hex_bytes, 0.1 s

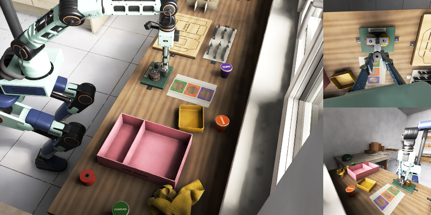R 34 913 1033, -1 100 0, 11 0 99, 27. Base. Camera 1732, 1 76 65, 100 -2 0

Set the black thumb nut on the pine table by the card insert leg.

8186E57EA7FC7FDA78DF9800800800
